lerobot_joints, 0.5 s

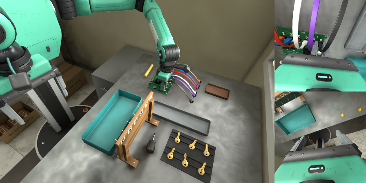R joints 100 35 -82 114 -77 99 -100, 489 -108 294, 0 0 -100, 0 -100 0, 110. L joints 88 60 -107 96 -94 71 -133, 584 396 32, 0 0 -100, 18 -98 0, 16. Torso joints 641. Base. Camera 838 -143 601, -44 54 -72, 78 63 0
{"right_j1.pos": 100.1, "right_j2.pos": 35.2, "right_j3.pos": -82.3, "right_j4.pos": 113.7, "right_j5.pos": -77.0, "right_j6.pos": 98.9, "right_j7.pos": -99.9, "right_grip.pos": 100, "left_j1.pos": 87.7, "left_j2.pos": 59.7, "left_j3.pos": -107.5, "left_j4.pos": 95.6, "left_j5.pos": -93.5, "left_j6.pos": 70.9, "left_j7.pos": -133.1, "left_grip.pos": 14, "t1.pos": 640.8, "forward.pos": 0.0, "left.pos": 0.0, "turn_left.pos": 0.0}

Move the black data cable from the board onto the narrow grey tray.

{"right_j1.pos": 100.1, "right_j2.pos": 35.3, "right_j3.pos": -82.3, "right_j4.pos": 113.9, "right_j5.pos": -77.0, "right_j6.pos": 98.9, "right_j7.pos": -99.8, "right_grip.pos": 100, "left_j1.pos": 88.3, "left_j2.pos": 60.1, "left_j3.pos": -107.2, "left_j4.pos": 96.2, "left_j5.pos": -93.3, "left_j6.pos": 71.6, "left_j7.pos": -133.1, "left_grip.pos": 0, "t1.pos": 640.9, "forward.pos": 0.1, "left.pos": 0.0, "turn_left.pos": 0.0}
